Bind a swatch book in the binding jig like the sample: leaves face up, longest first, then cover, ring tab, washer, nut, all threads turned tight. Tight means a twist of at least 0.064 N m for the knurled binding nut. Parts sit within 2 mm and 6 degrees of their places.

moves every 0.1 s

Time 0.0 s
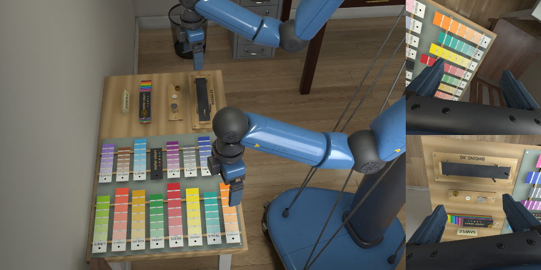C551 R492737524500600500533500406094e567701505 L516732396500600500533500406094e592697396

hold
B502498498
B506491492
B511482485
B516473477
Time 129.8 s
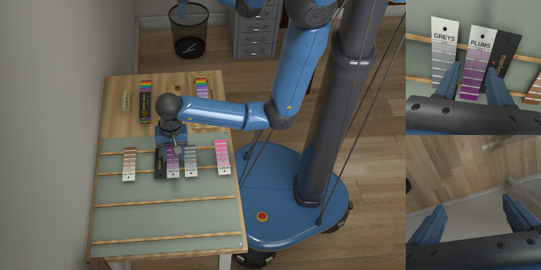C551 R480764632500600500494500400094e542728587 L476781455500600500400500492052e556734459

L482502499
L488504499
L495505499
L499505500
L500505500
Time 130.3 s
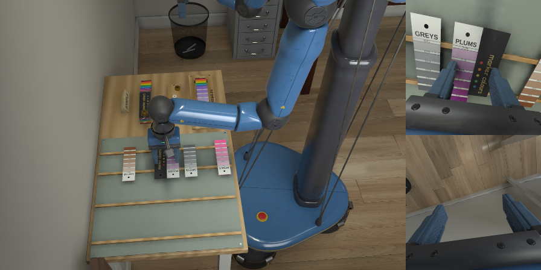C551 R480764632500600500494500400094e542728586 L471783455500600500400500492056e551733459

L500504500
L500503500
hold
L500503500500500500511
L498503500
L496503500
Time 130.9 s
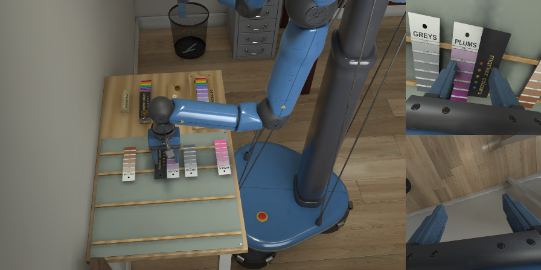C551 R480764632500600500494500400094e542728586 L471784455500600500400499492056e551733459

L495503499
L496503499500500500509
hold
L500502500500500500500
L500499500
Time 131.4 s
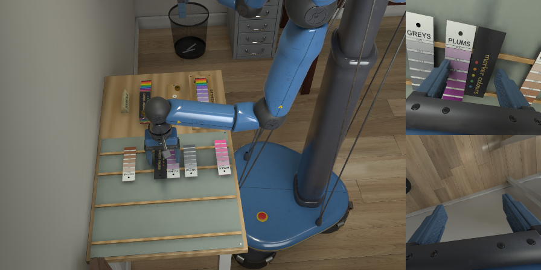C551 R480764632500600500494500400094e542728586 L469784455500600500400500492076e548733459

L501495500
L505493500
L511493501500500500500
L517494501
L517496501
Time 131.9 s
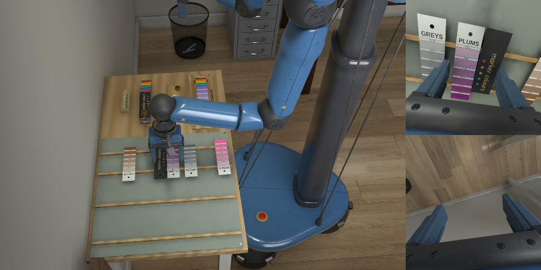C551 R480764632500600500494500400094e542728587 L474781455500600500400500492076e553733459

L511499500
hold
L500500500
L499500500500500500467
hold
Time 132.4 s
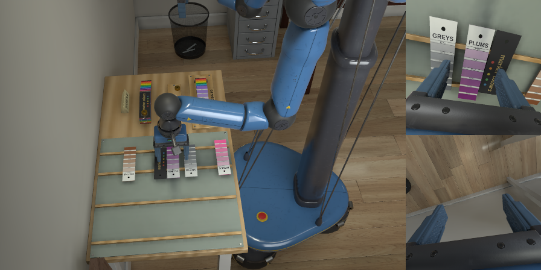C551 R480764632500600500494500400094e542728587 L476781455500600500400500492076e555734459

hold
L501499500
hold
hold
hold
hold
